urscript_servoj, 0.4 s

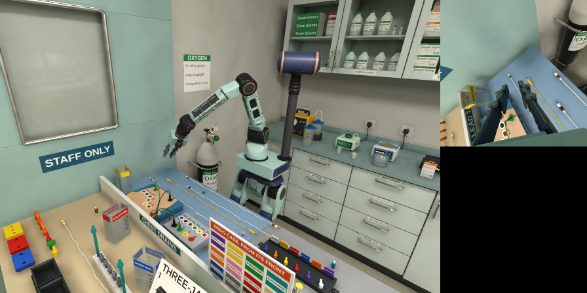R joints -14 27 -44 112 -26 33 -70, 451 -330 1061, 3 -60 -80, -91 30 -27, 28. Torso joints 400. Base. Camera 1200 776 1621, -68 -64 -36, -69 72 3
servoj([-0.2467, 0.4769, -0.7655, 1.9472, -0.4565, 0.5761, -1.2224])
rq_move(204)
set_torso([0.400])
set_base([0.000, 0.000, 0.0000])

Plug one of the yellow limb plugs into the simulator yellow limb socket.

servoj([-0.3371, 0.7679, -0.8736, 2.0475, -0.6065, 0.3243, -1.1475])
set_torso([0.401])
